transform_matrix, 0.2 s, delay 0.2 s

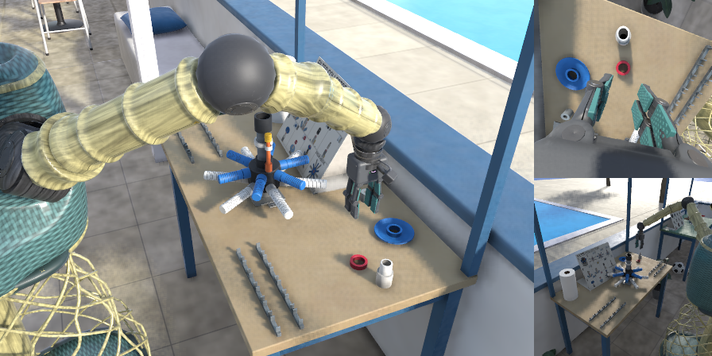R 717 -521 996, 0 1 -100, -96 26 0, 44. Base. Camera -61 -1192 1775, 48 67 -57, 80 -60 -2
matrix: -0.265 -0.964 0.004 0.717 -0.964 0.265 0.008 -0.521 -0.009 -0.001 -1.000 0.996; gripper: 0.044
base: 0.000 0.000 0.000

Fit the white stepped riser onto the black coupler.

matrix: -0.265 -0.964 0.004 0.720 -0.964 0.265 0.000 -0.606 -0.001 -0.004 -1.000 0.947
